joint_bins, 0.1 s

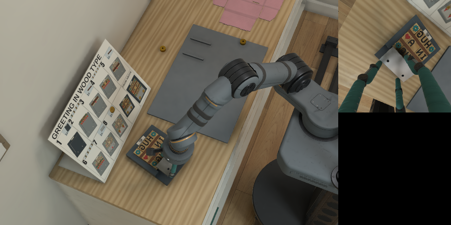R joints 25 -82 44 89 -27 52 157, 482 275 58, 17 -4 -98, 96 -24 18, 77. Torso joints 724. Base. Camera 142 825 1644, 24 -40 -88, -91 -41 -6

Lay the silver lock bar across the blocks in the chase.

129 127 129 128 128 126 129 143 128 128 128 128
